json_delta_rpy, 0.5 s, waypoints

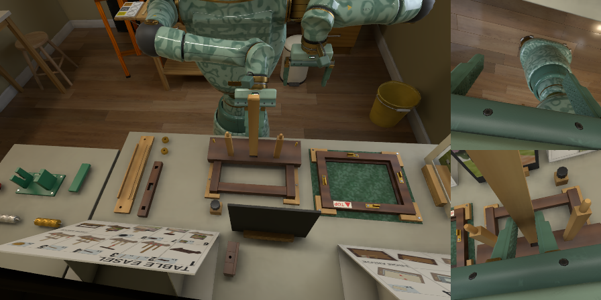R 545 100 1038, 70 1 -71, 1 -100 0, 25. L 327 252 1044, 0 0 -100, 0 -100 0, 110. Base. Camera 991 116 1584, -57 -13 -81, -12 99 -8

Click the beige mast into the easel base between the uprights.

{"right": {"position": {"x": -4.5, "y": -0.1, "z": -12.5}, "rotation": {"roll": -0.3, "pitch": 0.0, "yaw": -0.3}, "grip": 0.00}, "base": {"forward": 0.0, "left": 0.1, "turn_left": 0.0}}
